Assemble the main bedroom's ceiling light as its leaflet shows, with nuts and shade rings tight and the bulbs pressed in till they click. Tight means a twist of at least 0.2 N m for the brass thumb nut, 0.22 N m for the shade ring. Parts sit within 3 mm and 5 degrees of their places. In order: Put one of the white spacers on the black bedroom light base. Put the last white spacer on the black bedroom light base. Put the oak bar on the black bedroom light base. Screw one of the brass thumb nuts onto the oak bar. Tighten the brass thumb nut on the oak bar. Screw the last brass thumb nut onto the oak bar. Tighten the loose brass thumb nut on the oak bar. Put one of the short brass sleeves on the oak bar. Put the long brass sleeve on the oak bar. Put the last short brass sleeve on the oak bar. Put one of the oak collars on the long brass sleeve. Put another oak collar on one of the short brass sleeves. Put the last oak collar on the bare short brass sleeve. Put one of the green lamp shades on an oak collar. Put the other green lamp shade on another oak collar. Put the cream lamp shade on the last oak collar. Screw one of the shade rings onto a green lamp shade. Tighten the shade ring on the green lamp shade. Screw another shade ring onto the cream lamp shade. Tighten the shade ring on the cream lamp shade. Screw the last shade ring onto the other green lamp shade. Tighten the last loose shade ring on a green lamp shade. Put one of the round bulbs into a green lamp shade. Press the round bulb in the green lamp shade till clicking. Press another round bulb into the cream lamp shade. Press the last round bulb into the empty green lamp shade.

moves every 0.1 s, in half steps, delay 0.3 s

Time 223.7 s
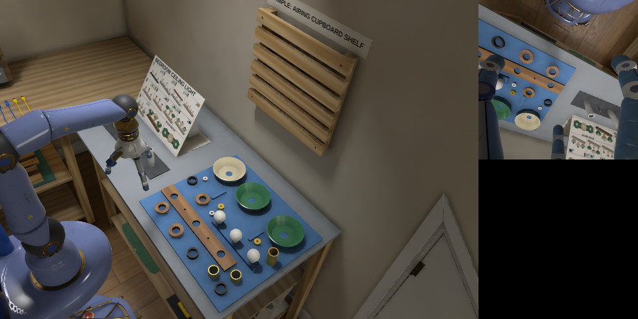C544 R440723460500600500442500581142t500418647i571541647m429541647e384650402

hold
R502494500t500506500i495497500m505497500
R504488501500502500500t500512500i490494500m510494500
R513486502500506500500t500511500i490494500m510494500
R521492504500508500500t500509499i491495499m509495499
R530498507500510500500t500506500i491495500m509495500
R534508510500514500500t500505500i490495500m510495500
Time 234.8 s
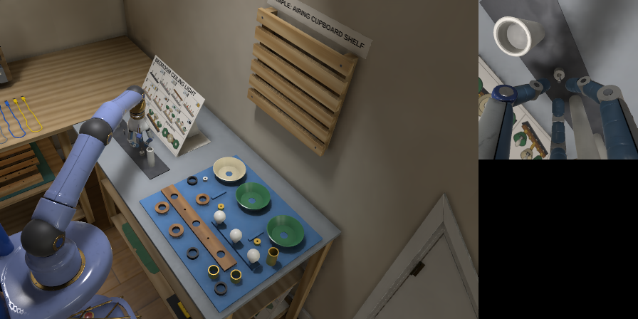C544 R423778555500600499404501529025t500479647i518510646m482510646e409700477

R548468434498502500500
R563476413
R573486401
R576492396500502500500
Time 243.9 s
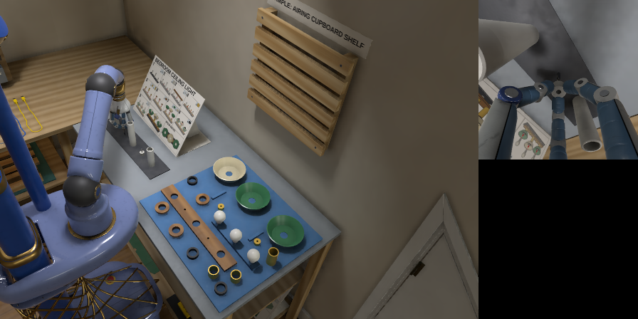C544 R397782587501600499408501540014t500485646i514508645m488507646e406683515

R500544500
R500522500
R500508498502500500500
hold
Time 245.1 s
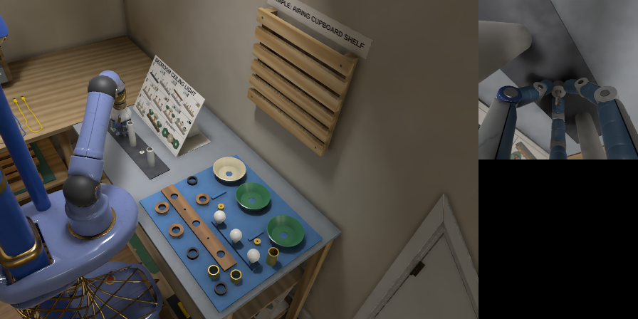C544 R397793587501600500408501540016t500484646i515509646m487507647e406687518

Rt500498500i502501500m498501500
Rt500498500m497502500
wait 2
R500486500t500499500
R500464500
R500436500
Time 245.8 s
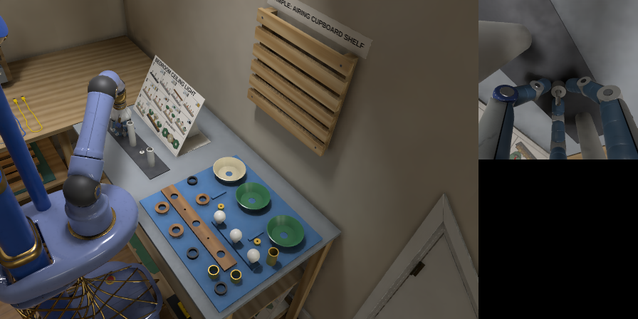C544 R397793587501600500408501540024t500480646i518510646m483510647e406687518

R500408500
R500392500
R502388500
R505404495498502500500t500494500i505503501m495503500
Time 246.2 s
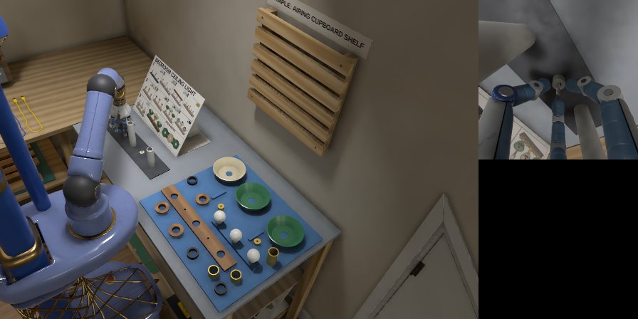C544 R397788587501600500408501540025t500479646i518510646m482510647e406684516

R512426486498504500500t500488500i510506501m490506500
R528448466498510500500t500484500i514508500m486508500
R548464440498520500500t500483500i516509500m484509500
R566476416500532500500t500483500i516509500m484509500
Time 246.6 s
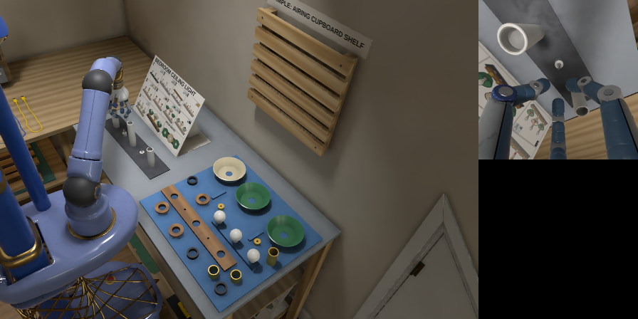C544 R397764586501600500408501540027t500478646i519511646m481511647e406676509

R577482402500542498500t500486500i513508500m487508500
R584488394498550500500
R587494390498556500500
R587498390498556500500t500499500i502501500
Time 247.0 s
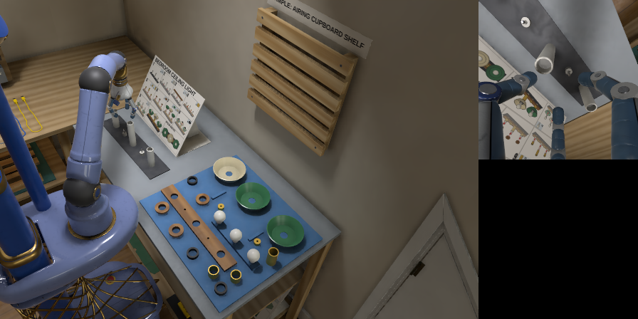C544 R406756575501600500415501553067t500457647i536521647m464521647e409666498

R587500390498558500500
R587502392496558501500
R589504389496558499500
R587506390498558498500
